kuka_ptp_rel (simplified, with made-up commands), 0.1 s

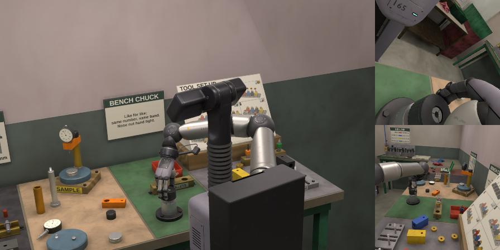R joints 127 39 64 103 152 73 102, 385 -21 84, 1 -1 -100, -59 81 -1, 44, tips 14 11 105, 19 68 105, 5 68 105, -8 36 47. Torso joints 633. Base. Camera -962 700 867, 81 -48 -34, -53 -85 -4

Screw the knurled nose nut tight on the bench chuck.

PTP_REL {A1 5.23, A2 1.69, A3 -4.30, A4 4.93, A5 -3.12, A6 -7.90, A7 12.08}
GRIP(29.0)
SET_index({index_x 0.5, index_y 1.0, index_z 0.0})
